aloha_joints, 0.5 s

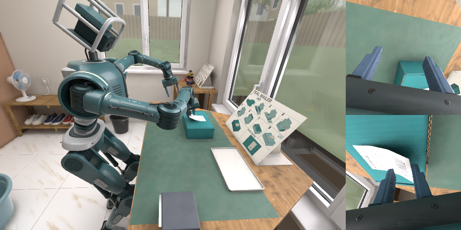R joints 80 17 -86 86 -106 59 -23, 535 66 895, 28 45 -85, -95 2 -31, 28. L joints 123 69 -124 117 -93 70 -47, 455 316 948, 30 -2 -95, 95 -6 30, 70. Torso joints 346. Base. Camera 292 -807 1329, 13 89 -44, 99 -13 3
[2.147, 1.198, -2.160, 2.034, -1.623, 1.215, -0.818, 0.64, 1.402, 0.292, -1.498, 1.495, -1.850, 1.036, -0.395, 0.25, 0.346, 0.000, 0.000, 0.000]

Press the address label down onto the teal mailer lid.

[2.147, 1.198, -2.159, 2.035, -1.623, 1.215, -0.818, 0.64, 1.401, 0.282, -1.493, 1.457, -1.836, 1.032, -0.427, 0.25, 0.346, 0.000, 0.000, 0.000]
